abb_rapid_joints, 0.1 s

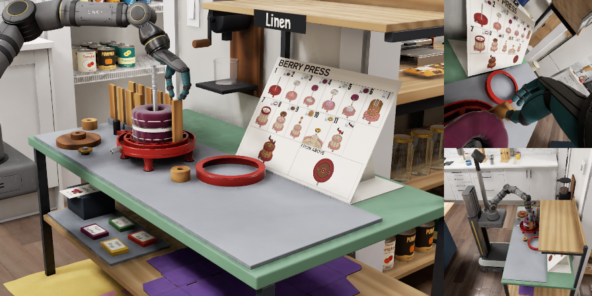R joints -38 53 -87 87 36 58 30, 514 -206 197, -1 3 -100, 29 -96 -3, 20, tips 13 23 105, 18 55 106, 3 56 105. Torso joints 493. Base. Camera -362 -1557 558, 57 76 -30, 80 -60 0
MoveAbsJ [-37.7,52.5,-86.8,87.4,35.7,57.5,29.8], vmax, fine, tool0;
g_MoveTo 20.2;
Set_thumb [12.7,22.8,104.7];
Set_index [18.2,55.1,105.6];
Set_middle [3.2,56.2,105.3];
Set_torso [493.3];
Set_base [0.0,0.0,0.0];

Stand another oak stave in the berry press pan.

MoveAbsJ [-38.6,46.5,-87.1,82.3,33.6,60.4,22.6], vmax, fine, tool0;
g_MoveTo 26.4;
Set_thumb [12.7,19.2,104.1];
Set_index [18.2,59.2,105.1];
Set_middle [3.2,58.8,105.4];
Set_base [0.0,0.2,0.0];
